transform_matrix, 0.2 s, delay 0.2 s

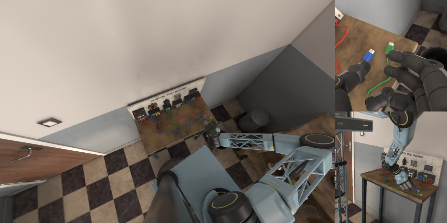R 490 331 59, 53 43 -74, 34 -90 -28, 27, tips 0 -54 176, 30 3 171, 0 -4 167, -30 -26 121. Base. Head 56 66. Camera -27 253 1132, 22 34 -91, 83 -56 0
matrix: 0.780 0.337 0.526 0.490 0.102 -0.899 0.426 0.331 0.617 -0.279 -0.736 0.059; gripper: 0.027; thumb: 0.000 -0.054 0.176; index: 0.030 0.003 0.171; middle: 0.000 -0.004 0.167; ring: -0.030 -0.026 0.121
base: 0.000 0.000 0.000
head: 0.982 1.153

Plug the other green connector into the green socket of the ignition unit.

matrix: 0.780 0.337 0.526 0.497 0.102 -0.899 0.426 0.332 0.617 -0.279 -0.736 0.057; thumb: 0.000 -0.055 0.176; index: 0.030 0.011 0.178; middle: 0.000 -0.004 0.168; ring: -0.030 -0.025 0.119
